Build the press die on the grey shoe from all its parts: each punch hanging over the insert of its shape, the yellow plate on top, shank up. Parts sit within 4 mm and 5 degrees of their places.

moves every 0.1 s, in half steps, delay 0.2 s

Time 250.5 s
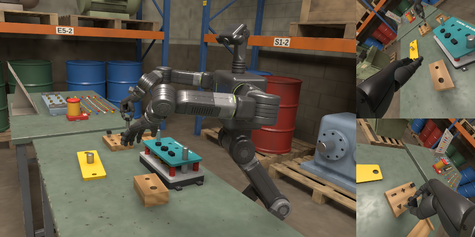C516 R443595615500600500410500544012t515527625i516563626m507545564r490541557l479541552e484548681 L482588477500600500565500424023t569412586i531378614m506370621r480377615l456396600e570544467

R570440449500466500500
R583460440500460500500r500502499l500501499
R593476432500454500500
R599490427502450499500
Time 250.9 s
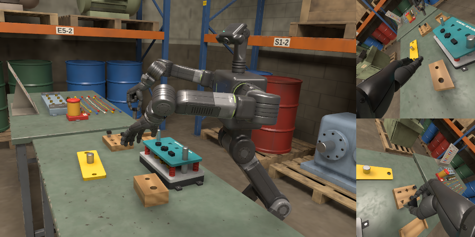C516 R454583606500600500403500526012t515527625i516563626m507545562r490542557l478541551e484540679 L482588477500600500565500424023t569412586i531378614m506370621r480377615l456396600e570544467

R603496422499448498500
R603498422499448498500
R603498425499448498500
R599500427500450500500
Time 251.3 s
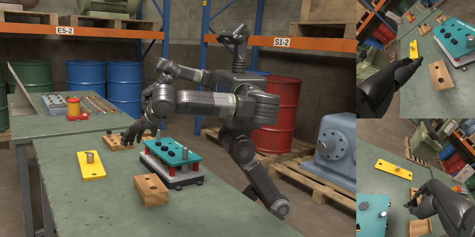C516 R477581587500600500401500485012t515527625i516563626m507545562r490543556l478542551e482537668 L482588477500600500565500424023t569412586i531378614m506370621r480377615l456396600e570544467

R583512440499458498500
R567528451499466498500
R545550469499478498500
R527566483497486499500
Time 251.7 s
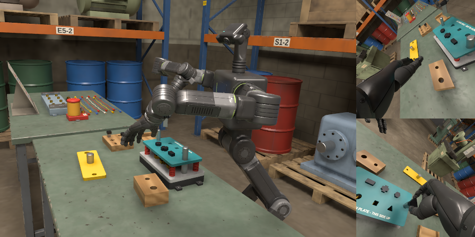C516 R494583574500600501410500457012t515527625i516563626m507545562r490543556l478542551e482536658 L482588477500600500565500424023t569412586i531378614m506370621r480377615l456396600e570544467

R513570495
R504560500
R503534501500500500500
hold
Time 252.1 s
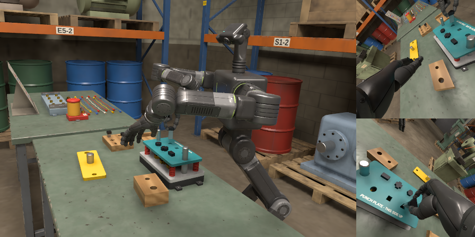C516 R499597571500600500414500449012t515527625i516563626m507545562r490543556l478542551e481543653 L482588477500600500565500424023t569412586i531378614m506370621r480377615l456396600e570544467

R502498504
hold
hold
hold
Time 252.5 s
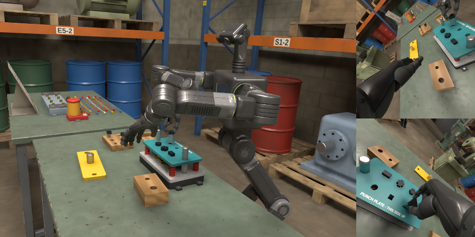C516 R499600571500600500414500449012t515527625i516563626m507545562r490543556l478542551e481546652 L482588477500600500565500424023t569412586i531378614m506370621r480377615l456396600e570544467

R500498504
R500502504500502500500
R500504504
R501506502498502501500t503515496
R501508502
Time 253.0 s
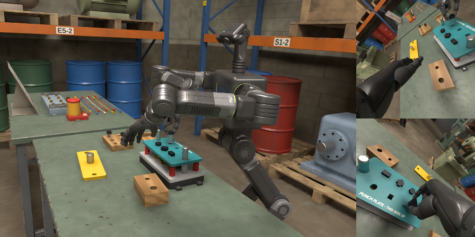C516 R499601571500600500413500450012t515527625i516563626m507545562r490543556l478542551e481547653 L482588477500600500565500424023t569412586i531378614m506370621r480377615l456396600e570544467

R502510504
R501510502
R501510502
R501508502
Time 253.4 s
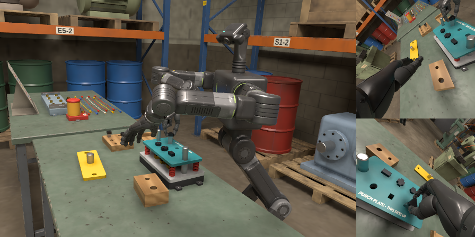C516 R499603571500600500413500451012t516527625i516563626m507545562r490543556l478542551e481548652 L482588477500600500565500424023t569412586i531378614m506370621r480377615l456396600e570544467

R501508502
R501510502
R501510502
R502510504
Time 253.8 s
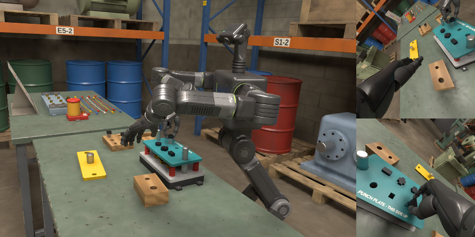C516 R499605571500600500413500451012t516527625i516563626m507545562r490543556l478542551e480549652 L482588477500600500565500424023t569412586i531378614m506370621r480377615l456396600e570544467

R502508504
R501508502
R501508502
R501510502
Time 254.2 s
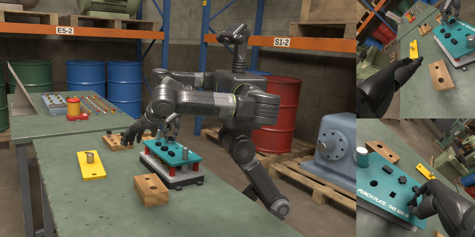C516 R499608571500600500413500451012t517527625i516563626m507545562r490543556l478542551e480551652 L482588477500600500565500424023t569412586i531378614m506370621r480377615l456396600e570544467

R501510502
R501510502
R502508504
R502508504
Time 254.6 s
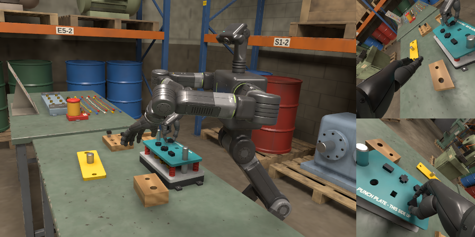C516 R499611571500600500413500451012t517527625i516563626m507545562r490543556l478542551e480552652 L482588477500600500565500424023t569412586i531378614m506370621r480377615l456396600e570544467

Rt500515496
hold
hold
hold
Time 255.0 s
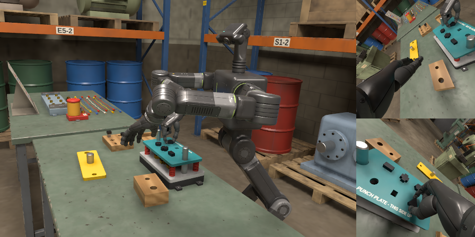C516 R499612571500600499413499451012t516527625i516563626m507545562r490543556l478542551e480553652 L482588477500600500565500424023t569412586i531378614m506370621r480377615l456396600e570544467

R501500502t501510497i501490497
R501498502t500502500i500498500
Rt500499500i500501500
R501492502t500499500i500502500
R500466504t500499500i500502500
R498438505t500498500i500502500
